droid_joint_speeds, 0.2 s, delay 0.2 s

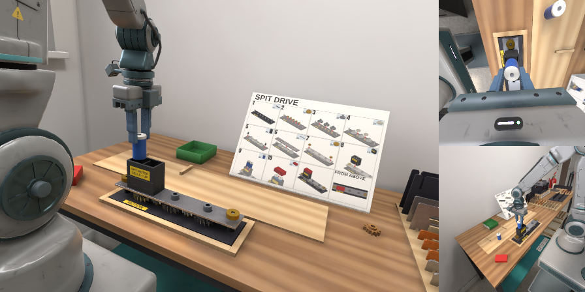R joints -6 4 12 129 -1 47 -71, 393 104 1026, 0 0 -100, 100 0 0, 32. Torso joints 532. Base. Camera -69 -311 1220, 87 38 -32, 43 -90 9

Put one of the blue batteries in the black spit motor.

[0.00, 0.05, 0.00, 0.02, -0.02, -0.07, 0.01, 0.79, 0.000, 0.000, 0.000, 0.00]
